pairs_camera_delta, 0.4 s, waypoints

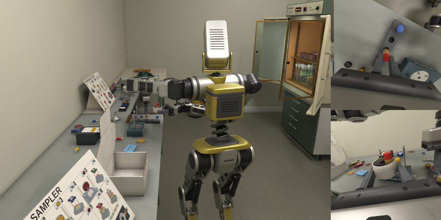R -51 3 1818, -94 11 -33, -35 -28 89, 57. L -136 11 1977, 1 95 30, 15 30 -94, 17. Base. Camera 687, -1 -95 -30

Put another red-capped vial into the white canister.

R: position x=+0 y=+0 z=+0 rotation rx=+0.0 ry=-0.1 rz=+0.0 grip=-10 | L: position x=+22 y=-119 z=-94 rotation rx=-0.4 ry=-5.9 rz=-2.0 grip=-3 | base forward=+0 left=+0 turn_left=+0.0
